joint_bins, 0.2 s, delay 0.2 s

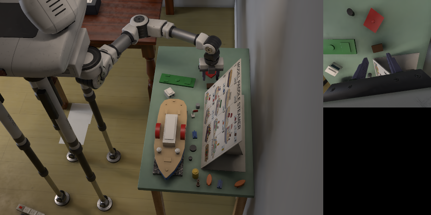R joints -68 87 88 93 93 92 61, 747 200 82, 0 -1 -100, 100 8 0, 52. Torso joints 594. Base. Camera 736 -1012 1528, -12 57 -81, 99 10 -7

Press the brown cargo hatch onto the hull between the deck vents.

128 126 131 127 130 125 129 120 128 128 128 128
